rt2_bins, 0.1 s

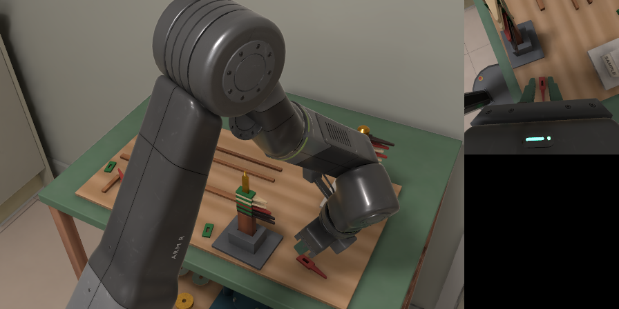R 456 -206 888, 23 41 -88, 87 -50 0, 25. Base. Camera -165 -300 1655, 70 26 -66, 31 -95 -4

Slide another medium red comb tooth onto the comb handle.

0 128 128 126 128 128 128 197 128 128 128
